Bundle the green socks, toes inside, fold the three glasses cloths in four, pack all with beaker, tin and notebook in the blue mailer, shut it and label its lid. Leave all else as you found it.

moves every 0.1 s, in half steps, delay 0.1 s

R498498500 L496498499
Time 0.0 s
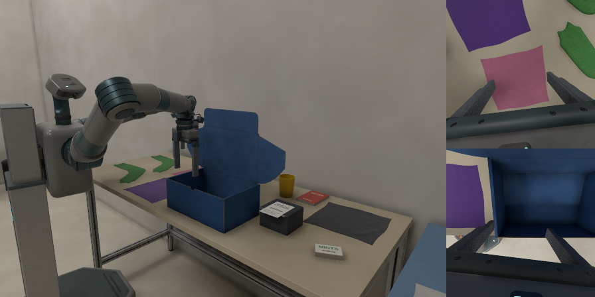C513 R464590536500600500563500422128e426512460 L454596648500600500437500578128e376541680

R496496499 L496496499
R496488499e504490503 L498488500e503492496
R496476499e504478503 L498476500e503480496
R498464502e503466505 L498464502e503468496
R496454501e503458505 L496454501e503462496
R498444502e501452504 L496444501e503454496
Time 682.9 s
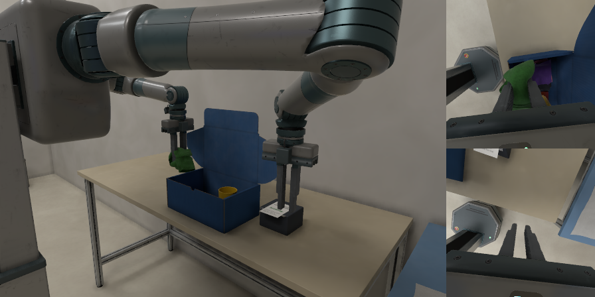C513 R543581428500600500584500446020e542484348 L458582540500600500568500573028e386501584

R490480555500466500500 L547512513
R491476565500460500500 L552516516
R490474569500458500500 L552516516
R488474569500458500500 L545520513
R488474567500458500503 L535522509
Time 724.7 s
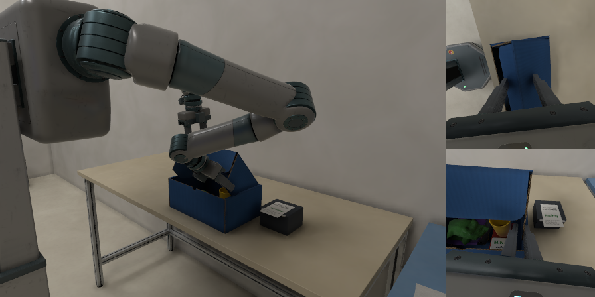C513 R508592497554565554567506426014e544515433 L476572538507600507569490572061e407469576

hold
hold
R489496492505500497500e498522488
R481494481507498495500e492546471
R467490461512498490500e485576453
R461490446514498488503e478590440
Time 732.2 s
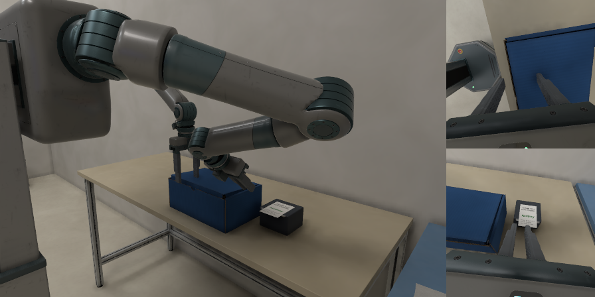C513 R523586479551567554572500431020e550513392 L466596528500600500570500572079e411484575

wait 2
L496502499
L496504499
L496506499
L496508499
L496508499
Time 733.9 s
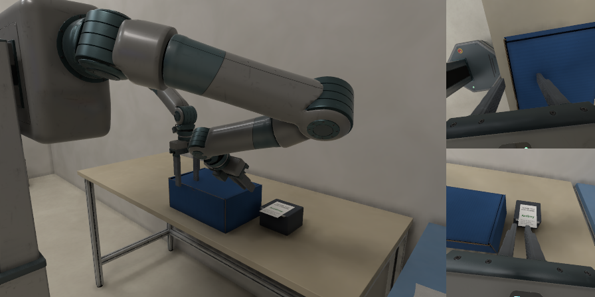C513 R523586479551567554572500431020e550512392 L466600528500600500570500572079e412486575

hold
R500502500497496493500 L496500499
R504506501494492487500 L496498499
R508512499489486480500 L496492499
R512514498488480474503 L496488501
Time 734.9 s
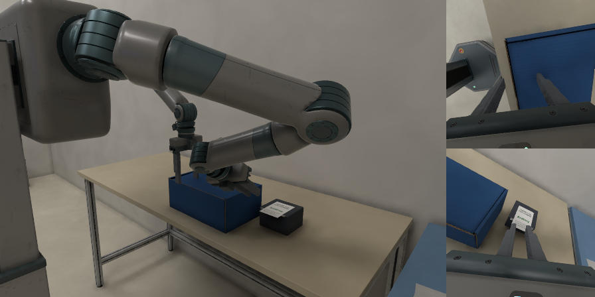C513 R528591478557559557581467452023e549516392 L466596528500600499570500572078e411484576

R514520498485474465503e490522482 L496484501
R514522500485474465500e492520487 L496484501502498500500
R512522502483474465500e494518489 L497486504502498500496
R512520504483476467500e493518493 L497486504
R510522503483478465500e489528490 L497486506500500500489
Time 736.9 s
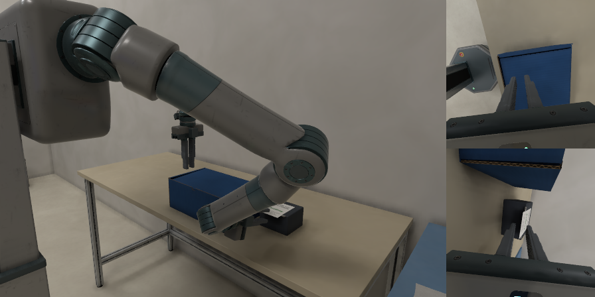C513 R538612483566529570520404521026e540536393 L466587541500600500569500572020e403477579

hold
R502498502
R507498507
R514500514500498500500
R518502519500498500497
R518502519
R518502519
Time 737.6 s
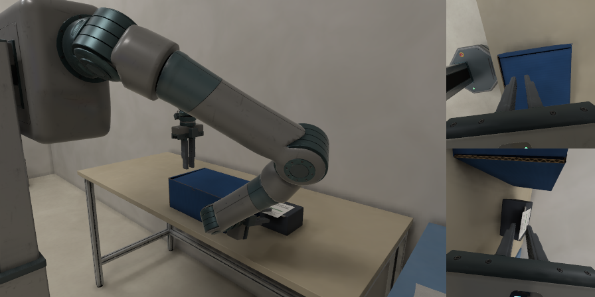C513 R541612485565529570520404521023e541535394 L466587541500600500569500572020e403477579

R514500516
R508500511
hold
R500498502
hold
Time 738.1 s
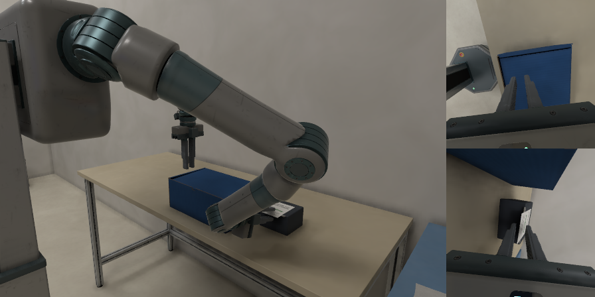C513 R544613488565529570520404521023e541535395 L466588541500600500569500572020e403477579

R498498500498500500477
R498498500
hold
hold
hold
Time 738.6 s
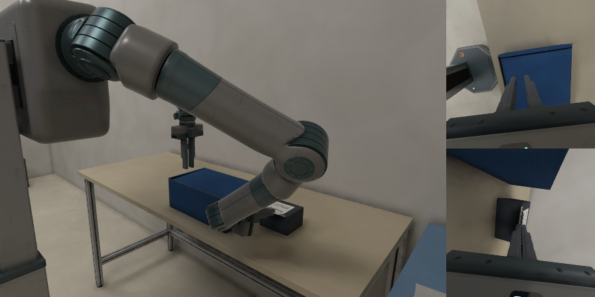C513 R544611488566527570518404520000e541535395 L466587540500600500569500572020e403477579

hold
hold
hold
R496510497495500505500
R494506497493500507500
R494502497
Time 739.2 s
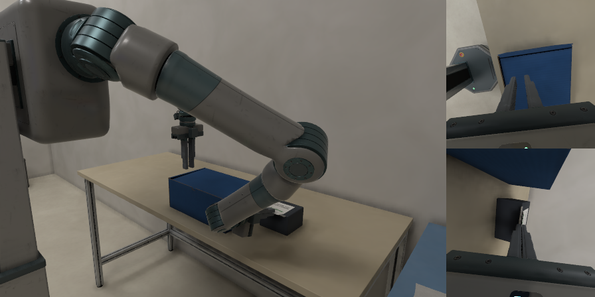C513 R544611488566527570518404520000e541535395 L466587541500600500569500572020e404477579

R494498497493500507500e510480503
R494492497493500507500
R496488499
R496484499
R498484502498500502500
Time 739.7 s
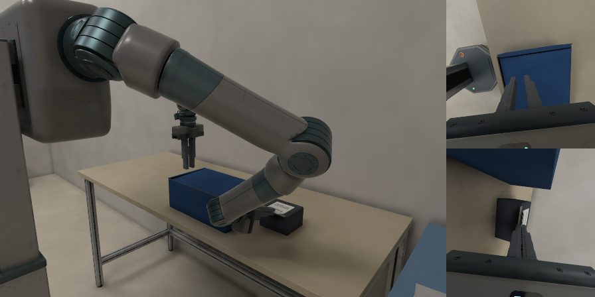C513 R544610488565532569522405524000e543531395 L466588541500600500569500572020e404477579

R498488502
R498490500
hold
hold
hold
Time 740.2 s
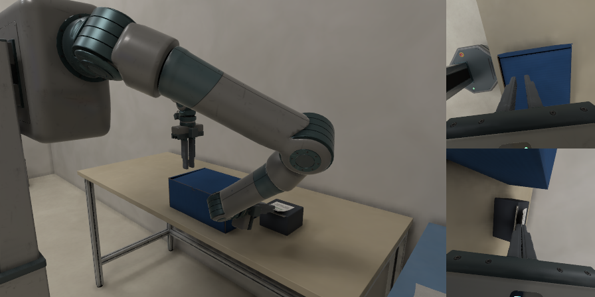C513 R544608488564533569523406524000e543530394 L466587541500600500569500572020e403477579

R500488502
R503476505502500498500
R505462509505498497500
R506452511505498495500
R503444508505500495500e510478499
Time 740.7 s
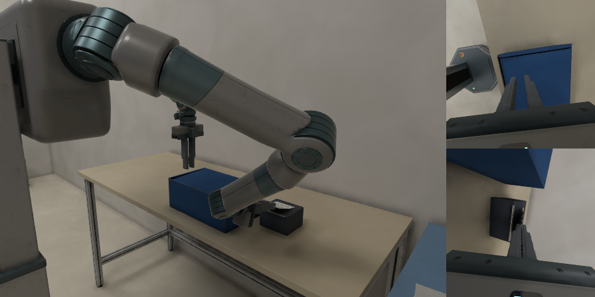C513 R545604489564532570522405523000e544528393 L466587541500600500569500572020e403477579

R495442505e510478501
R485442504505502497500e510480503
R477442503
R473446502503502496500
R475450503503502496500
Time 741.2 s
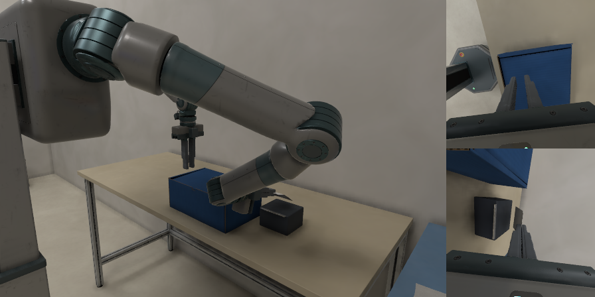C513 R543591491566528570519404520000e546524393 L466587541500600500569500572020e403477579

R479462503
R484472502502500498500
R490484501
hold
hold
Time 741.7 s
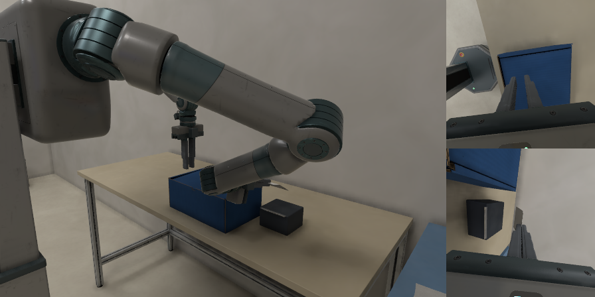C513 R540585491567527570518404519000e546523393 L466587541500600500569500572020e403477579

hold
R485494508 L503498507500500500497
R471490518 L508496515500500500493
R451484531e492520553 L516496527
R437480541500502498500e490526571 L521494537500500498496
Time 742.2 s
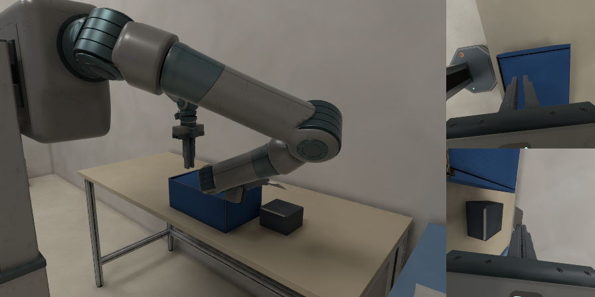C513 R537584493566526570518404519000e546525397 L467587542499600500569500572013e404477579

R428478550e484532583 L526494542
R424480552e478536584 L528492544
R422484551e472538585 L527494536
R422490551e468538584 L524496528
R422496553e462542583 L523498520
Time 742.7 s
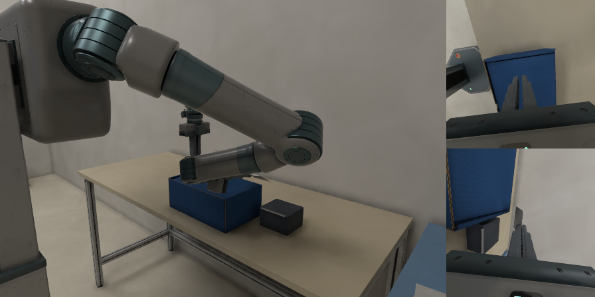C513 R521580504567526569518403519000e541533415 L474586551500600500569500572008e404478579

R422502553e453550572 L522500513500500500503
R422506553502500500500e447560561 L523502507500500500503
R422510553e437572543 L524502501500500498489
R424512554e431580530 L525504497
R424512552e424582521 L525502497
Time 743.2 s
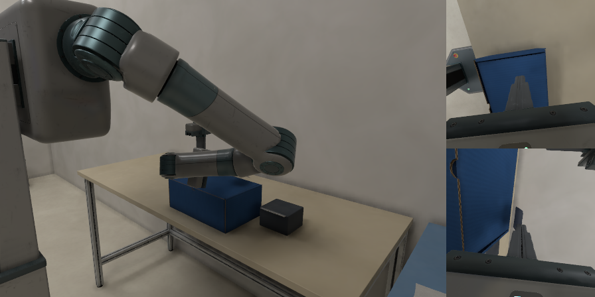C513 R504582516567526569518403518000e528547428 L479587554500600500569500572000e408479577

R426512548e421580515 L523504497
R433510545e427566518 L521504497
R446508535e443546518 L516504498
R462504525e460530512 L512502500
R478502513
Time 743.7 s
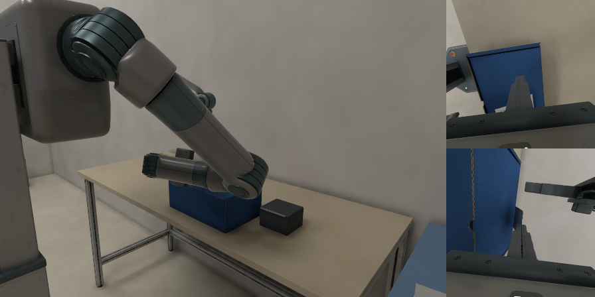C513 R490584527567526569518403518000e513561432 L484588554500600500569500572000e411481575

hold
hold
hold
hold
hold
R500498498
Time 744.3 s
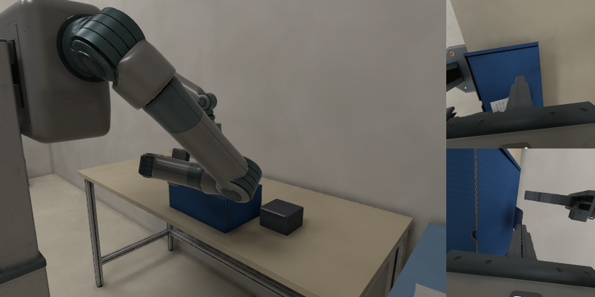C513 R488585528567526570518403518000e511562432 L485588554501600500569500572000e412481575

hold
R501498496
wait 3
R498502500
R498504500
R498508498
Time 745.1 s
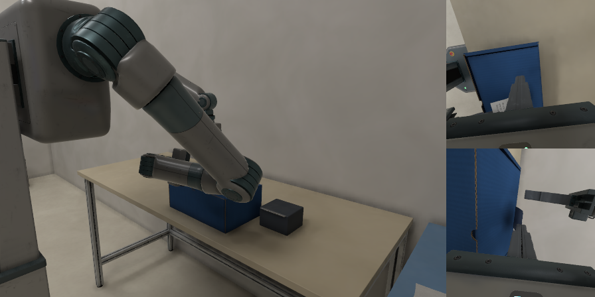C513 R488585528567526570518403518000e512562432 L485588554501600500569500572000e412481575

R498512498498500500500
R499514496
R497514495
R493514493
R493514493
